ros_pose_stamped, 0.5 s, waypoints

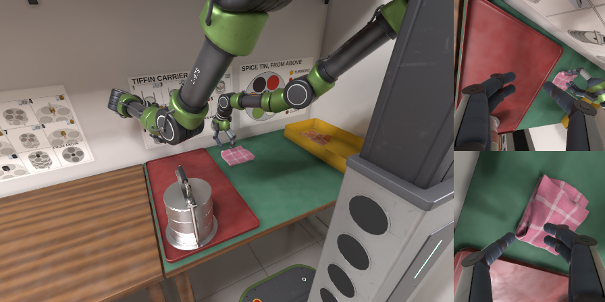R 634 57 52, -15 -12 -98, -79 -59 19, 46, tips 0 -32 145, 12 31 147, -12 31 147. L 630 331 172, 1 -37 -93, 34 -87 35, 45, tips 0 32 146, 12 -30 147, -12 -30 147. Base. Camera -251 415 570, 80 -33 -50, -40 -92 -4
right_pose: {position: {x: 0.6342, y: 0.0567, z: 0.0520}, orientation: {x: 0.890, y: -0.446, z: -0.042, w: 0.087}}
right_gripper: {position: 0.0462}
right_thumb: {thumb_x: 0.0000, thumb_y: -0.0322, thumb_z: 0.1454}
right_index: {index_x: 0.0115, index_y: 0.0311, index_z: 0.1469}
right_middle: {middle_x: -0.0115, middle_y: 0.0312, middle_z: 0.1466}
left_pose: {position: {x: 0.6297, y: 0.3313, z: 0.1724}, orientation: {x: 0.967, y: 0.172, z: -0.029, w: 0.188}}
left_gripper: {position: 0.0449}
left_thumb: {thumb_x: 0.0000, thumb_y: 0.0318, thumb_z: 0.1457}
left_index: {index_x: 0.0115, index_y: -0.0304, index_z: 0.1469}
left_middle: {middle_x: -0.0115, middle_y: -0.0301, middle_z: 0.1466}
base: {forward: 0.0000, left: 0.0000, turn_left: 0.000}

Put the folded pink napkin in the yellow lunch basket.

right_pose: {position: {x: 0.6375, y: 0.0591, z: 0.0419}, orientation: {x: 0.900, y: -0.424, z: -0.043, w: 0.095}}
right_gripper: {position: 0.0472}
right_thumb: {thumb_x: 0.0000, thumb_y: -0.0326, thumb_z: 0.1454}
right_index: {index_x: 0.0115, index_y: 0.0316, index_z: 0.1469}
right_middle: {middle_x: -0.0115, middle_y: 0.0319, middle_z: 0.1466}
left_pose: {position: {x: 0.6298, y: 0.3313, z: 0.1723}, orientation: {x: 0.967, y: 0.172, z: -0.029, w: 0.188}}
left_gripper: {position: 0.0453}
left_thumb: {thumb_x: 0.0000, thumb_y: 0.0317, thumb_z: 0.1458}
left_index: {index_x: 0.0115, index_y: -0.0303, index_z: 0.1470}
left_middle: {middle_x: -0.0115, middle_y: -0.0310, middle_z: 0.1468}
